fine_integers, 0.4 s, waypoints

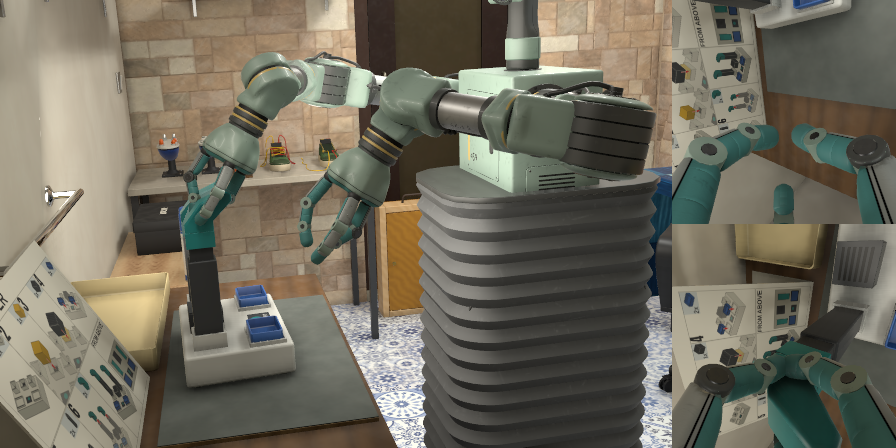R 645 154 1071, 55 7 -83, -76 44 -47, 21, tips 0 -5 145, 5 4 146, -38 22 146. L 481 329 1048, 58 -5 -81, -74 -44 -51, 38, tips 0 16 147, 12 -7 147, -45 -27 147. Base. Camera 615 1320 1334, -16 -96 -25, -98 18 -5
64539,15360,107125,-13918,21797,-3357,2078,0,-521,14488,514,366,14556,-3775,2191,14633,48065,32871,104768,-23191,14678,-7896,3848,0,1566,14685,1158,-681,14656,-4545,-2653,14653,0,0,0

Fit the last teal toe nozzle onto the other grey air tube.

64518,15397,105983,-13911,21837,-3278,580,0,1253,13291,-1812,-1026,12614,-964,538,13640,48081,32845,104772,-23191,14677,-7899,3884,0,1499,14676,1155,-662,14681,-4569,-2634,14651,-3,-1,3
